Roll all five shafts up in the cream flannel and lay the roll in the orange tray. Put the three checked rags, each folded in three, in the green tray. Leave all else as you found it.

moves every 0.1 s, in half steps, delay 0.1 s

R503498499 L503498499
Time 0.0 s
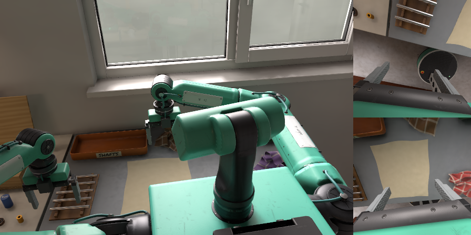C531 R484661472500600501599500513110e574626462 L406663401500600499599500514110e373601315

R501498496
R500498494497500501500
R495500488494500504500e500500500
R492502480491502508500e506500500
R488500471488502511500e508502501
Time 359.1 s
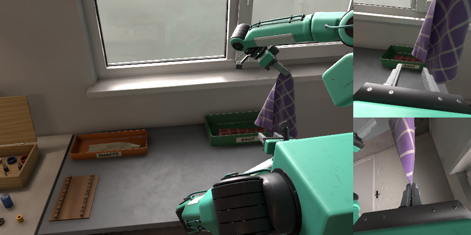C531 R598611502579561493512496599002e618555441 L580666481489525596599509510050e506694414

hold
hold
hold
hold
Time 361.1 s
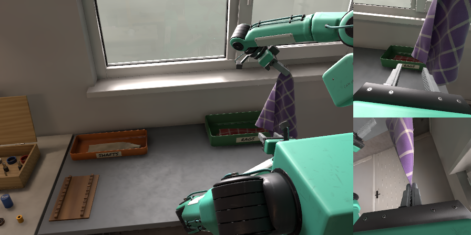C531 R598611502579561493512496599002e618555441 L580666482489525596599509509050e506694414

hold
hold
hold
hold
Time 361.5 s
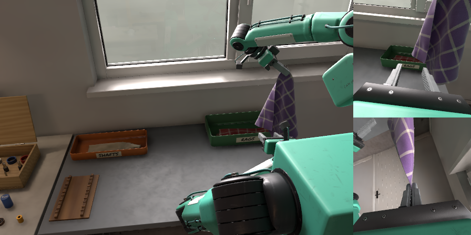C531 R598611502579561493512496599002e618555441 L580666482489525596599509509050e506694414

hold
hold
hold
hold
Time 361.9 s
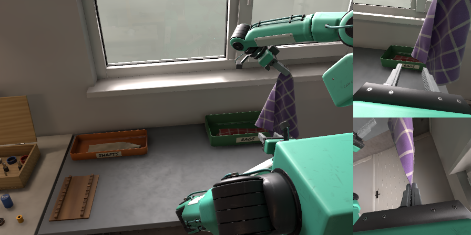C531 R598611502579561493512496599002e618555441 L580666482489525596599509509050e506694414

hold
hold
hold
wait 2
Le493492508
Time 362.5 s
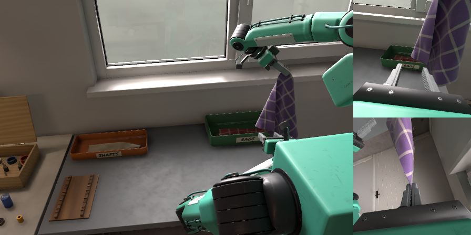C531 R598611502579561493512496599002e618555441 L580666482489525596599509509050e506694414

Le478468529
Le466444548
L501504498
L501504498
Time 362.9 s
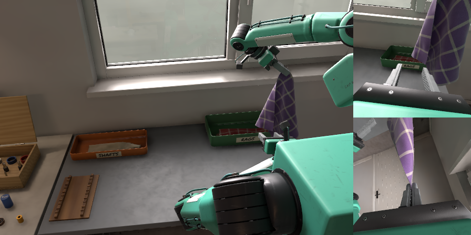C531 R598611502579562493512496599002e618556441 L580666481489525596599509509050e504692415

hold
hold
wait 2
R498492499e499496502 L501494498e500492500
R498478499e499484502 L501480498e500480500
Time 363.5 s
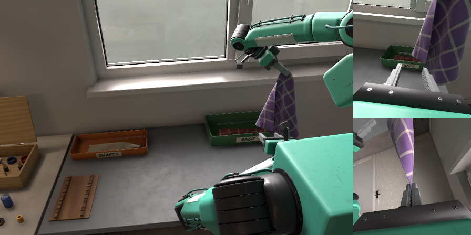C531 R598611502578562493512496599002e618556441 L580666481489525596599509509050e504692415

R501462496e499470502 L501462498e499464502
R502452494e499462502 L501452496e501458503
R502446494e497460503 L501446496e501454503
R501450496e497462503 L501450498e501456503
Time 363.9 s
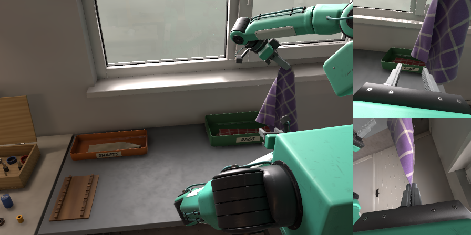C531 R598604502579561493512496599002e618549440 L580659482489525596599509509050e505686416

R501456498e498466506 L501456498e500458500
R503460499e498466506 L501460498e500460500
R503460499e496466505 L501460498e498460499
R501460496e496466505 L501460498e498460499
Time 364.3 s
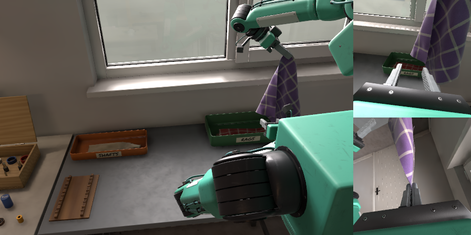C531 R598594502579561493512496599002e619539440 L580649481489525596599509509050e505677416

R501458496e496466505 L501458498e498458499
R501456498e496466505 L501456498e500458500
R501456498e496466505 L501456498e500458500
R501460496e496466505 L501460498e498458499
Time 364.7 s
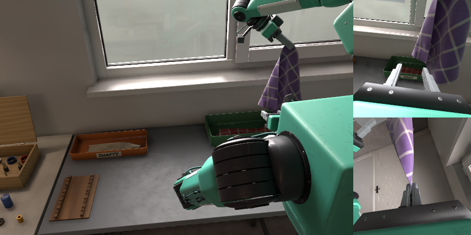C531 R598584502579561493512496599002e618530440 L580640481489525596599509509050e505668416

R503470497e496468507 L501470498e495462496
R503484499e496482507 L501484498e496474494
hold
hold
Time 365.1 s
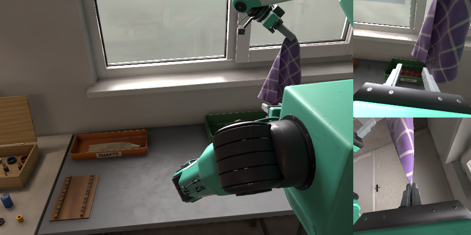C531 R598578502579562493512496599002e618523441 L580634481489525596599509509050e504660415

hold
R501496496 L503496497
hold
hold
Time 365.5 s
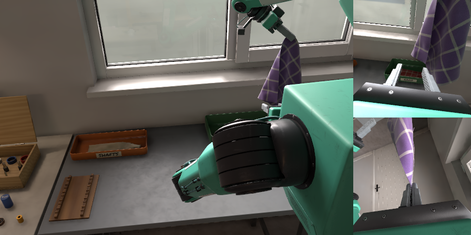C531 R598578502579561493512496599002e618523441 L580634482489525596599509509050e505660415

hold
hold
hold
hold
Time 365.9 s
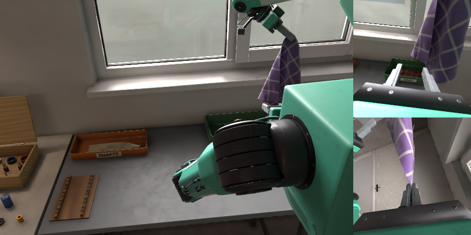C531 R598578502579561493512496599002e618523441 L580634481489525596599509509050e505660415

hold
hold
hold
hold
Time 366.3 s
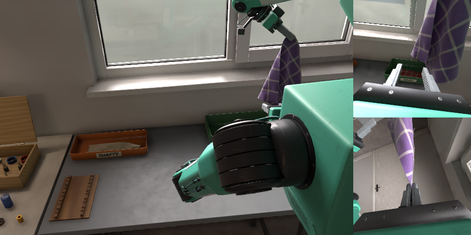C531 R598578502579561493512496599002e618523441 L580634481489525596599509509050e505660415

hold
hold
hold
hold
hold
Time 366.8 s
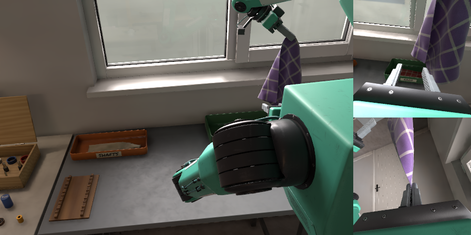C531 R598578502579561493512496599002e618523441 L580634481489525596599509509050e505660415

hold
hold
hold
hold
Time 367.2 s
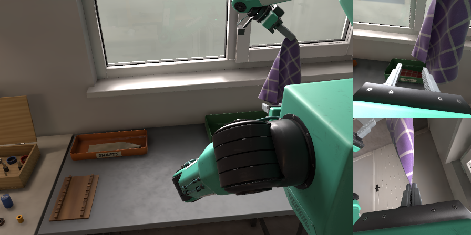C531 R598578502579561493512496599002e618523441 L580634481489525596599509509050e505660415

hold
hold
hold
hold
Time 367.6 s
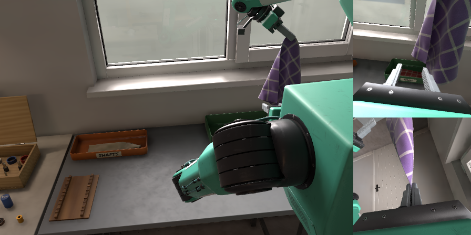C531 R598578502579561493512496599002e618523441 L580634481489525596599509509050e505660415

hold
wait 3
L503498499
L505498504502496501500
L510498507504494501500
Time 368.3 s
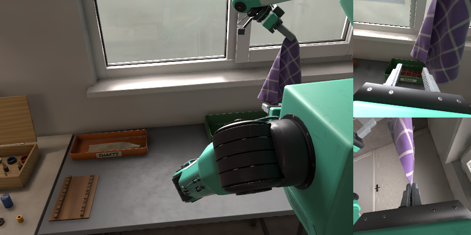C531 R598578502579561493512496599002e618523441 L580634481489525596599509509050e505660415

R503498497 L519498514506490500500
L524498518508486501500
L523498520510486501500
L523496520511486499500
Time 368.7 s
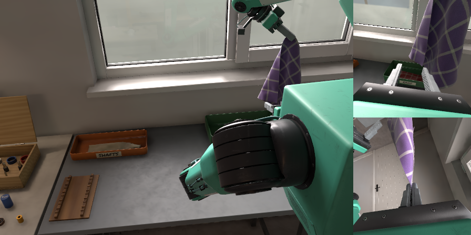C531 R598578502579561493512496599002e618523441 L583634485481521596598509517050e511660417

L519496514508490501500
L514496509506494500500
L507498504
L503498499502498501500
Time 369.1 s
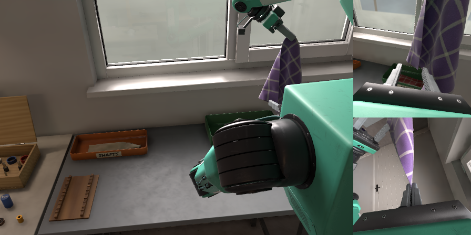C531 R598578502579561493512496599002e618523441 L587634489474515595596507525050e518660419

hold
L501498498
hold
hold
L499500497
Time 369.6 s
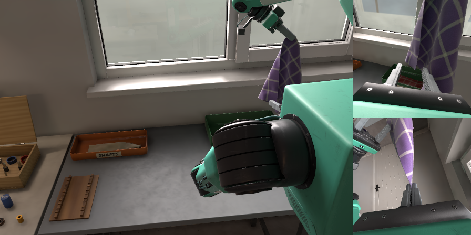C531 R598578502579561493512496599002e618523440 L588634489473514595596507526050e519660419

hold
hold
hold
hold
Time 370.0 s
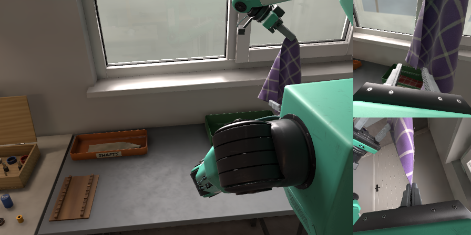C531 R598578502579561493512496599002e618523440 L587634489473514595596507526050e519660419

hold
hold
hold
L498500508500500500497
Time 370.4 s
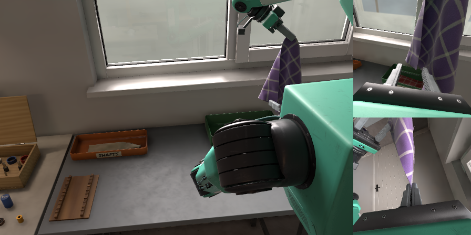C531 R598578502579561493512496599002e618523440 L587634489473514595596507526050e519660419

L496500518e493492508
L496502526500500500495e492490512
L495502528500500500491e493492508
L493504527e494494506
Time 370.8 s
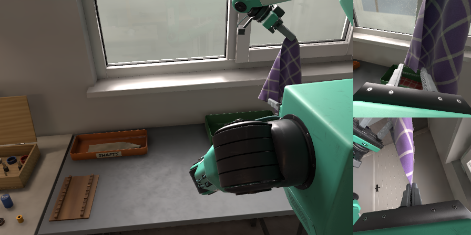C531 R598578502579561493512496599002e618523440 L587635494473515595596507526038e518658420

L495502523500500500488
L497500516
L502498507500502500486
hold
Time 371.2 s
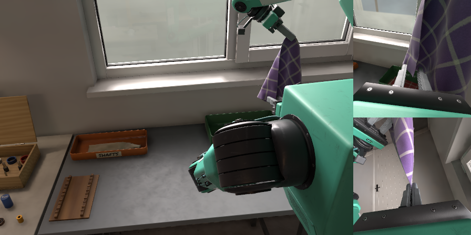C531 R598578502579561493512496599002e618523440 L586635498473515595596507527016e517657421

L504498499500500500500
L503498499500500500488
hold
hold
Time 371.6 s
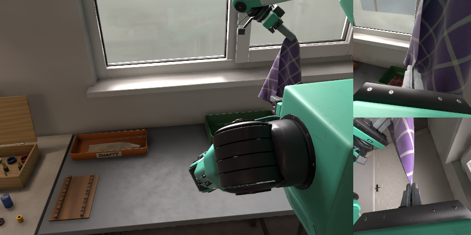C531 R598578502579561493512496599002e618523440 L586635499473515595596507526002e518657422

hold
hold
hold
hold
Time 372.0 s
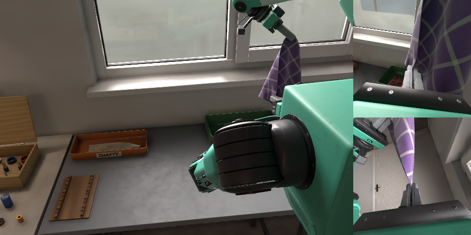C531 R598578502579561493512496599002e618523440 L586635499473515595596507526002e518657422

hold
hold
hold
R501502498501500504500 L495498496494504498500
R503506499499498508500e519506514 L489496496487510496500
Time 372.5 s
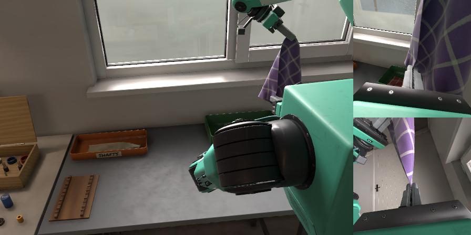C531 R598578502578562493512496599002e618523440 L586636499474515595596507525002e518657422

R504510499501496511500 L480494496480518496500
R506512502500496515500e534506519 L475492494477524495500
R503512503499496516500 L473490493477526495500
R505516504501496517500 L474490496478526497500e444484499
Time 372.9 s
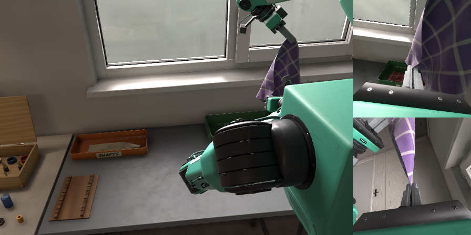C531 R599581503572569495510497600002e624522443 L581635498488531594599507510002e510657420

R505516504501496517500 L474490496480528498500e442480498
R504514501501496517500 L474488496480528498500e442480496
R504514501501496515500 L476488497482526498500e446478498
R503514503501496515500 L476488497485526500500
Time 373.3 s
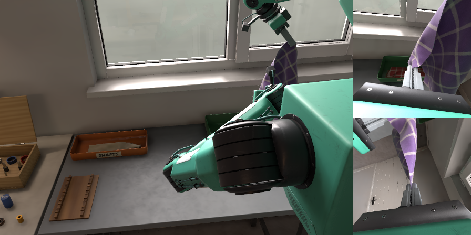C531 R599585504564577498507498600002e631521444 L576633498508545589599505489002e498653420

R505514504501496515500 L478488497487526500500
R505516504501496515500e534512517 L480488498487526500500
R505516504501496515500e539518521 L480488496489524503500
R505516504501496515500e536516518 L480488498491524503500
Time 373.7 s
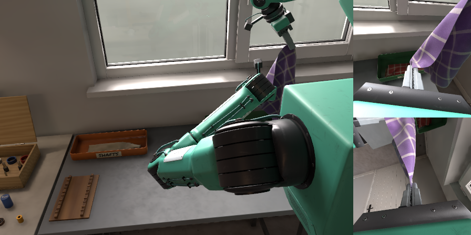C531 R600588505555584501504497600002e638521445 L571630497524554581595504469002e487648419

R505516504501496515500e531512514 L482488498490524505500
R503514503502496513500e528510511 L482486498491522508500
R503514503502496513500e530514512 L484488499493522508500
R503516503502496513500e533518515 L485488501493520510500
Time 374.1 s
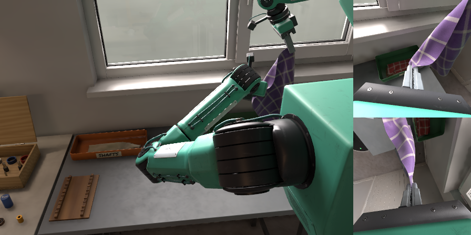C531 R600592507545589504501496600002e646523448 L566628497534561572588506453002e479642419

R505516504502496513500e535520515 L485488501494520513500
R505516504504496514500e533520515 L487488500493520515500
R504516506504496514500 L487490500493518515500
R504516506503496511500 L487488502495518515500
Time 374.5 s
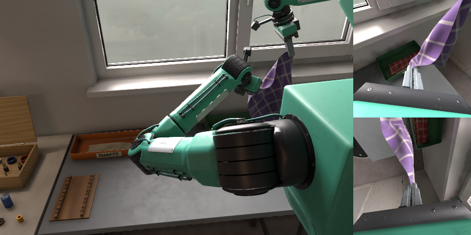C531 R601596508536593507498493600002e654526450 L563626498538568563579511440002e474635421

R503516503503496511500 L486488504495520515500
R503516503505496512500 L486488506493520515500
R504518506505496512500 L486488506495518517500
R504518506504496514500 L487488506495518517500
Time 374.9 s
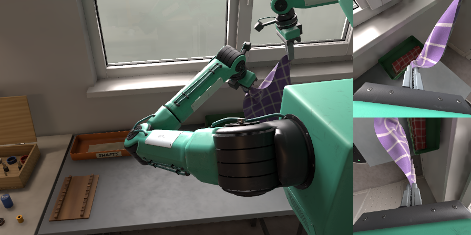C531 R602600510528595511496490599002e660528451 L559624500539574555568517429002e472628424

R503516505504496514500 L487490508495518517500
R504516506505496512500 L487490508494518519500
R504518506505496510500 L485488508494518519500
R503518505505496512500 L484488510493518521500
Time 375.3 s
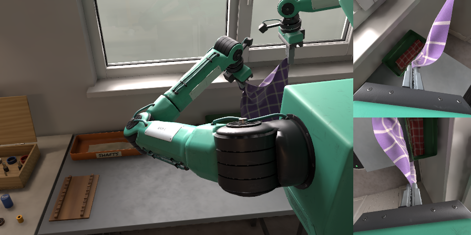C531 R602605512518597514494486599002e667530452 L556622502535582546555522420002e471621427

R503518505503496511500 L486490512493518521500
R505518506503496509500e515512505 L488490513493518523500
R503518505505496510500e513510504 L486488512494518525500
R503518505505496510500 L486488512494518525500
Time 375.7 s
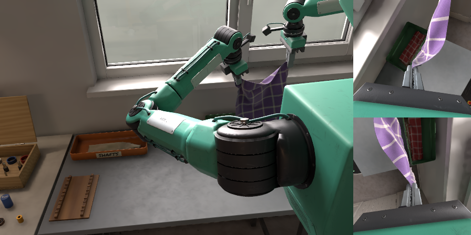C531 R603609513510598518492483598002e671533452 L553620505526589537539526412002e473613432

R502518507505498512500 L488488513491518527500
R502518507505498512500 L489490515491516529500
R504520508505496510500 L488490517490516530500
R505520506506496508500 L489490515490516530500
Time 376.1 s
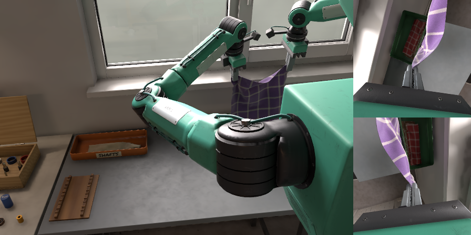C531 R603614515502598521492479597002e676535453 L550619509511595529522526406002e478604437

R503514503504498508500 L491490510494514525500
R501508503504500506500 L494490506496508520500e517460514
R500504500503500503500 L495494503e510470509
R499500497 L496496499499502504500
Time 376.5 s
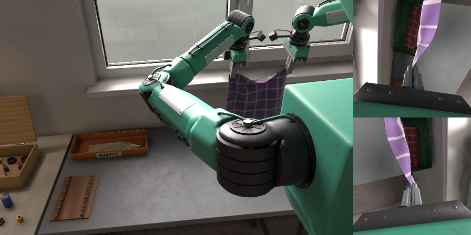C531 R604617517497597524492476597002e680538453 L548617512497597524509524403002e483596442

L499498497500502500500
hold
hold
hold
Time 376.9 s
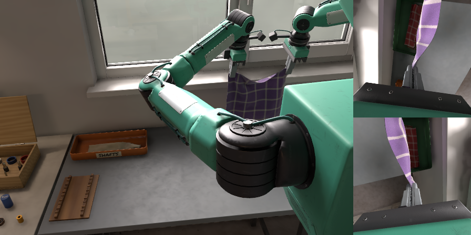C531 R604617517497597524492476597002e680538453 L548617512497597524509524403002e484594442

hold
R499498496 L499500496
hold
R499498497
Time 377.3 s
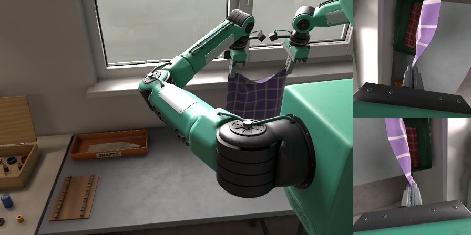C531 R604617517497597524492476597002e680538453 L548617512497597524509524403002e483594442

hold
hold
hold
hold
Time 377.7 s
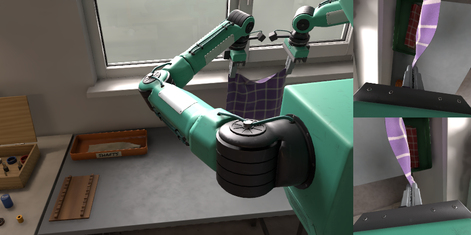C531 R603617517497597524492476597002e680538453 L548617512497597524509524403002e483594442

hold
hold
hold
hold
